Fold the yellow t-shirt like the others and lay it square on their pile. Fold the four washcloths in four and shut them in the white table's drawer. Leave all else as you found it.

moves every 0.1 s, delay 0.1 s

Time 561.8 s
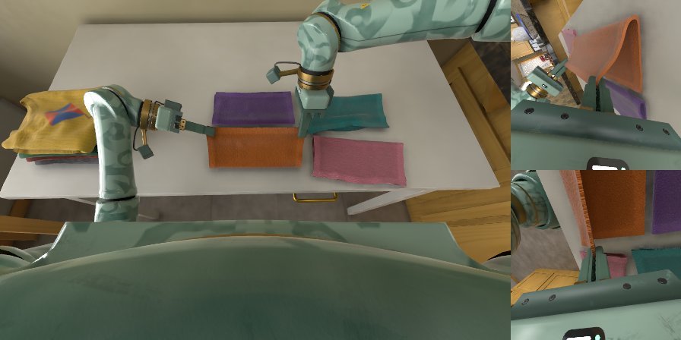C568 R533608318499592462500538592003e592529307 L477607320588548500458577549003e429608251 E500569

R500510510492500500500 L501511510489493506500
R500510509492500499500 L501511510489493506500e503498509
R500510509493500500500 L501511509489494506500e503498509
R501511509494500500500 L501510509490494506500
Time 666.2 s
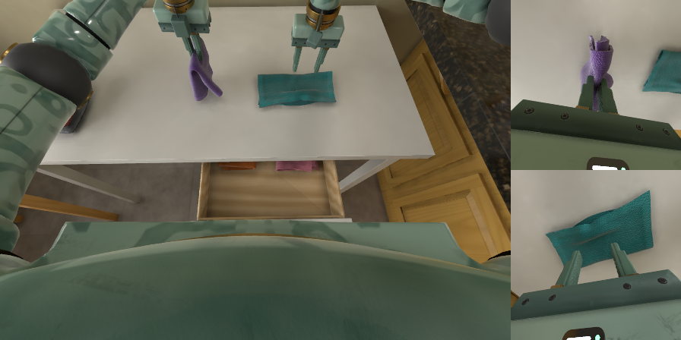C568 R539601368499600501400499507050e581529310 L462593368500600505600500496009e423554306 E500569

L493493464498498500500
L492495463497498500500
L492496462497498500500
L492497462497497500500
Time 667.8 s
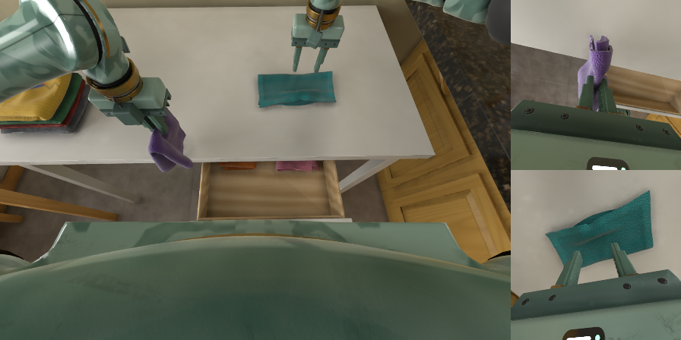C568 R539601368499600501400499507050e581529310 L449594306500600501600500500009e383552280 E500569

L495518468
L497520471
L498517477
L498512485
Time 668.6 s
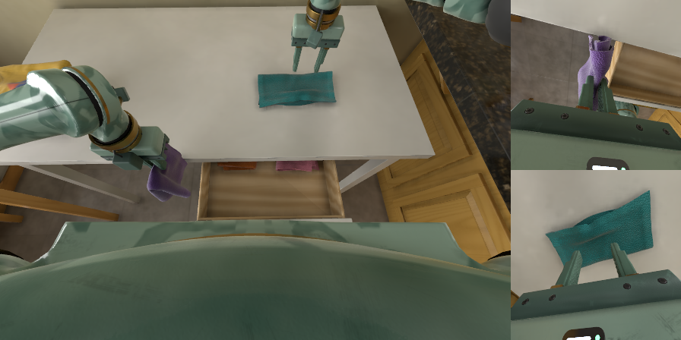C568 R539601368500600501400499507050e581529310 L447604292500600500600500501009e378557271 E500569

hold
hold
hold
hold
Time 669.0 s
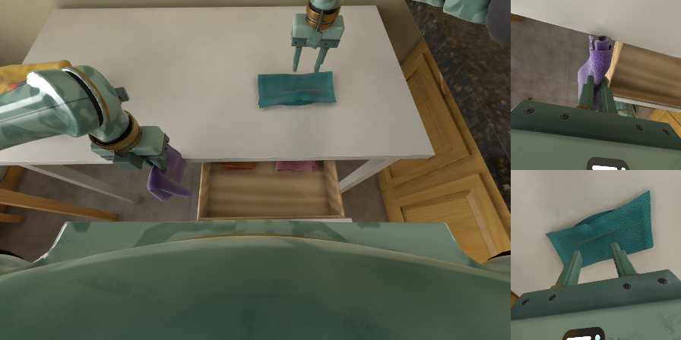C568 R539601368500600501400499507050e581529310 L447604292500600500600500501009e378557271 E500569

hold
hold
hold
hold
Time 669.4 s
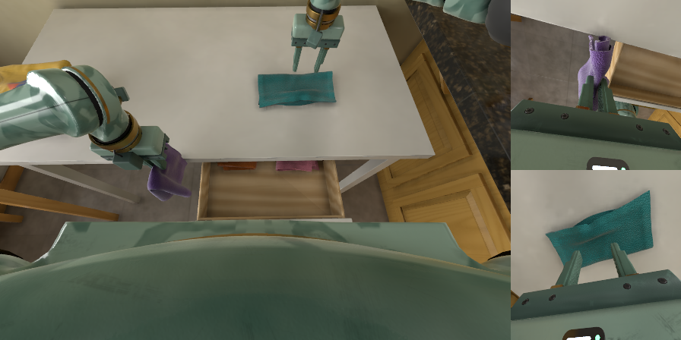C568 R539601368500600501400499507050e581529310 L447604292500600500600500501009e378557271 E500569

hold
hold
hold
L499504498
L497509498499499500500
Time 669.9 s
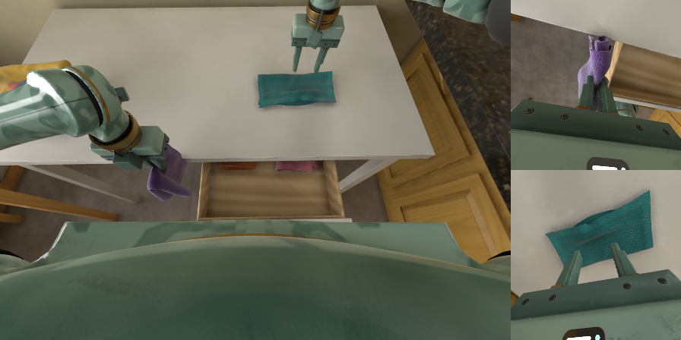C568 R539601368500600501400499507050e581529310 L446604292500600500600500501009e378557271 E500569

L495515497
L496520497498499500500
L499522497
L502521496
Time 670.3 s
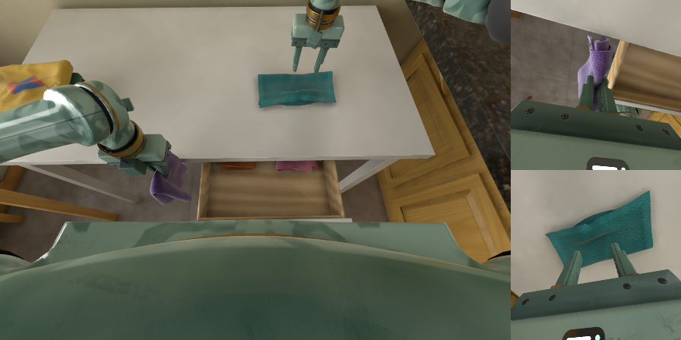C568 R539601368500600501400499507050e581529310 L445612291500600497600500502009e378560267 E500569

L507516493501500500500
L512510491502499500500
L517505493502499501500
L521504496502500502500
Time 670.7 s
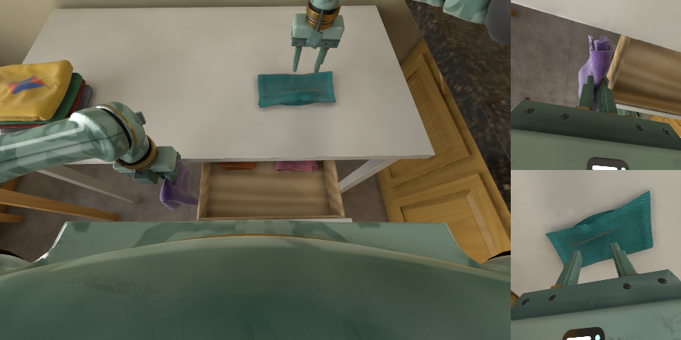C568 R539601368500600502400499507050e581529310 L450618288499600499600501502009e381566269 E500569

L522504498501500503500e523517520
L521505499500500504500
L521505500500500506500
L521505500501500507500
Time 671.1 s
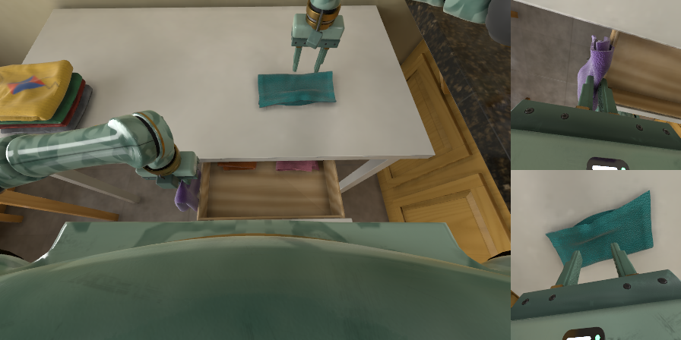C568 R539601368500600502400500507050e581529310 L459620288493600500600507502009e392572278 E500569

L520505500500500508500
L520506500500500508500
L520507500500500508500
L519508499500500508500
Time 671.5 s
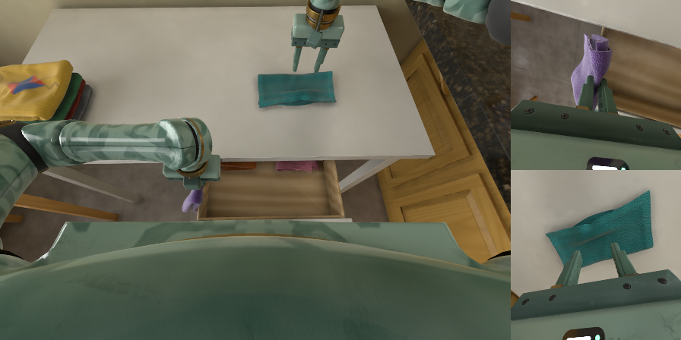C568 R539601368500600501400500507050e581529310 L467623288481598500598519502009e406572290 E500569

L519509499500500508500e534494523
L518510498500500507500e535490522
L517511499500500507500e535490519
L516513499500500508500
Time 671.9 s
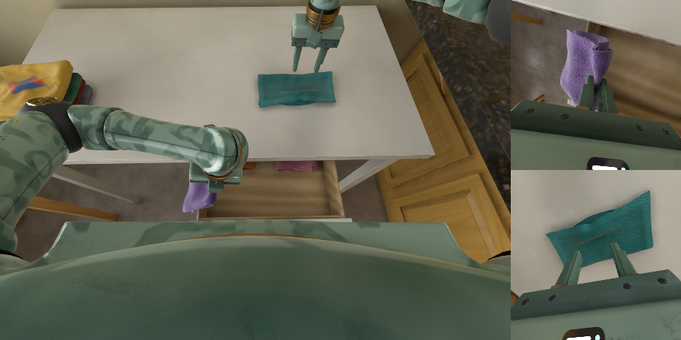C568 R539601368500600501400499507050e581529310 L474628288469595501595531502009e421569299 E500569

L515514499500500508500
L515514499500500508500e535499508
L515514499500500508500e536496508
L514514499500500508500
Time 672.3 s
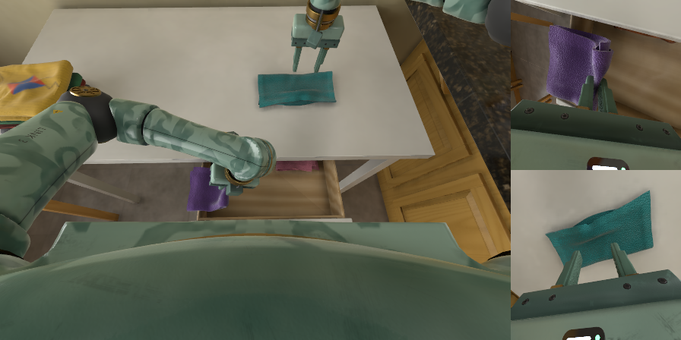C568 R539601368500600501400499507050e581529310 L480634288458591500591542502009e436569303 E500569

L514514499500500508500
L514514498499500507500
L515514499500500506500
L515514499500501505500
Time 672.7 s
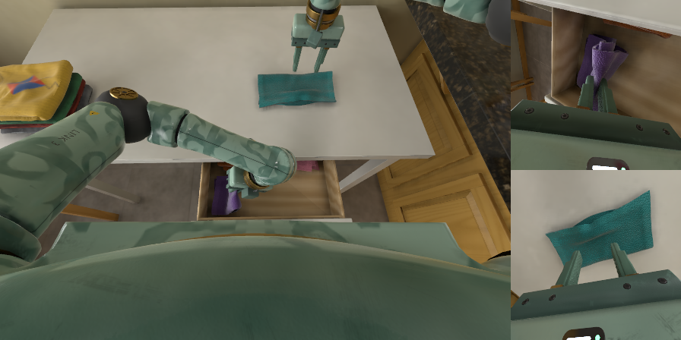C568 R539601368500600501400499507050e581529310 L486641289448585500585552503009e449571302 E500569

L515515499500501503500
L515516499
L515516499
L515514499500500500500
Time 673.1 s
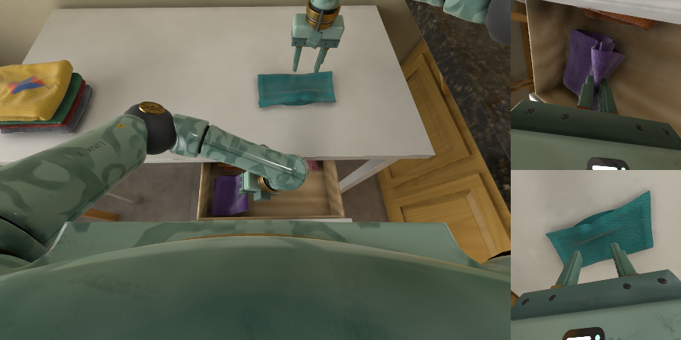C568 R539601368500600501400499507050e581529310 L493648289446584500584554502009e457576297 E500569

L512511500e511511489
L508508500
L504504499
hold
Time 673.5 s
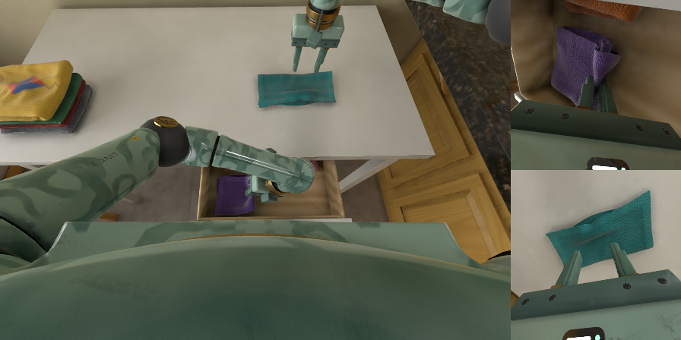C568 R539601368500600501400499507050e581529310 L497651289446584500584554502009e461579294 E500569

hold
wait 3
L500500501
hold
hold
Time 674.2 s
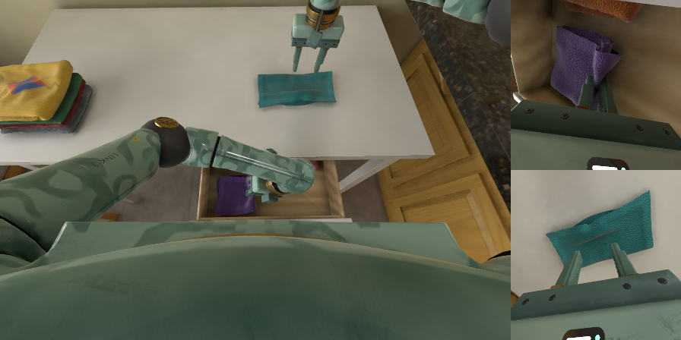C568 R539601368500600501400499507050e581529310 L497652289446584500584554502009e461579294 E500569

hold
L500499500500500500515
hold
hold
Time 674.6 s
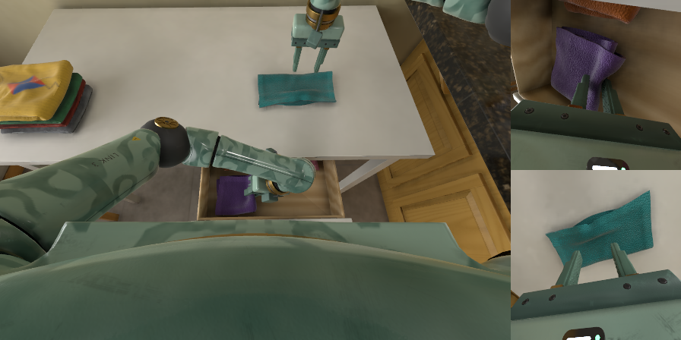C568 R539601368500600501400499507050e581529310 L497651289446584500584554502024e461579294 E500569

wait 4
L500500499
hold
hold
hold
L506499500
L514499500500500499500
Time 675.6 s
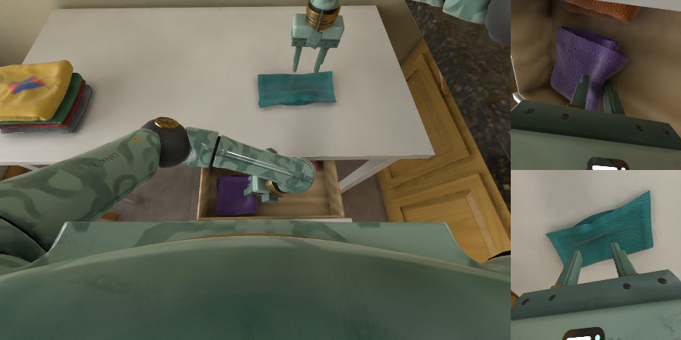C568 R539601368500600501400499507050e581529310 L497652289446584500584554502024e462579294 E500569

L522497499500500495500
L525494499500500491500
L518486499500500489500
L508479500500500488500
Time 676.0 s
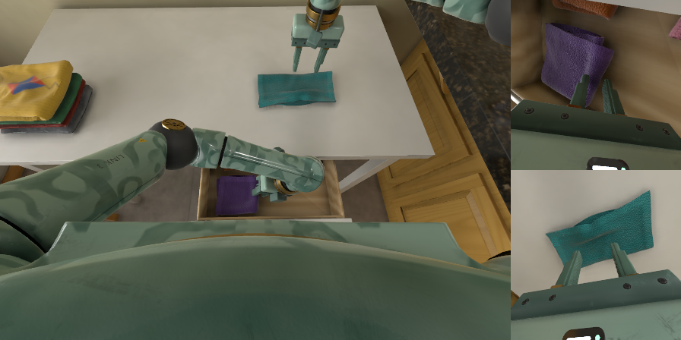C568 R539601368500600501400499507050e581529310 L506650289453588500588547502024e463578294 E500569

L500474501500500489500e475492513
L497472501500500490500e476491512
L495472501500500491500e478489512
L494473501500500492500e479488511
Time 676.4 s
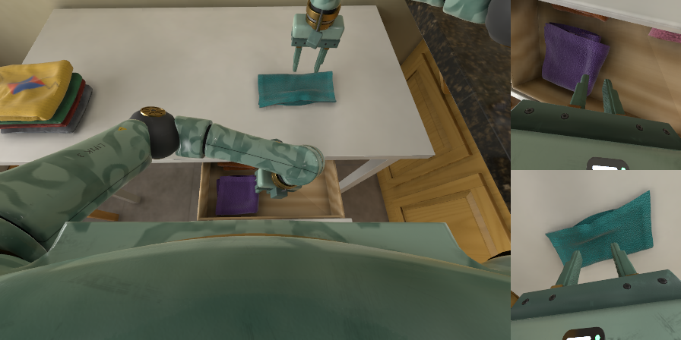C568 R539601368500600501400499507050e581529310 L507639289468595501595532501024e453574299 E500569

L492473502500500492500e477488510
L490474502500500492500e475489508
L486477502500500493500e473490506
L482480503500499495500e472490504
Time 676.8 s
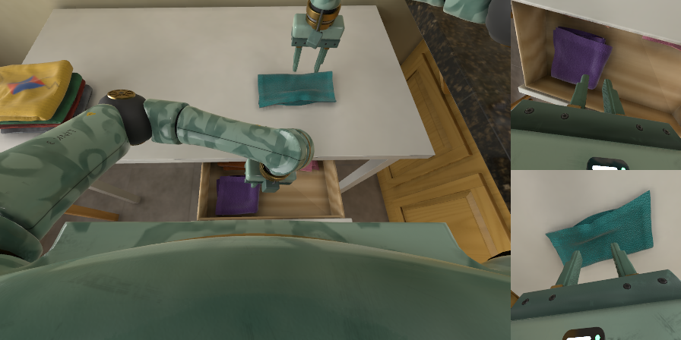C568 R539601368499600501400499507050e581529310 L503627290480598501598520501024e442570303 E500569

L479482504500500496500e470491503
L477484504500500496500
L475487504500500496500
L474487505500500496500
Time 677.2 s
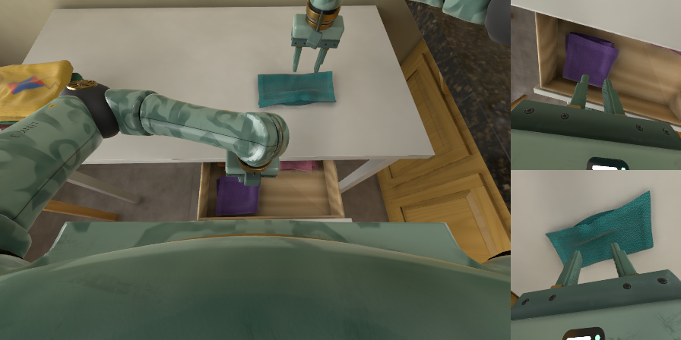C568 R539601368499600501400499507050e581529310 L494620291488599501599512501024e429566303 E500569

L474488505499500497500
L474489505499500497500e467496491
L474490506500500497500e466498488
L474490506500500497500
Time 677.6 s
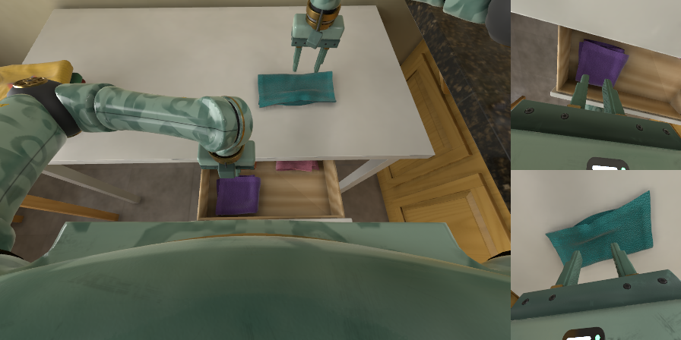C568 R539601368499600501400499507050e581529310 L483615293494600500600506501024e414564299 E500569

L474489507500500496500
L475489508500500496500
L475489510
L475489511
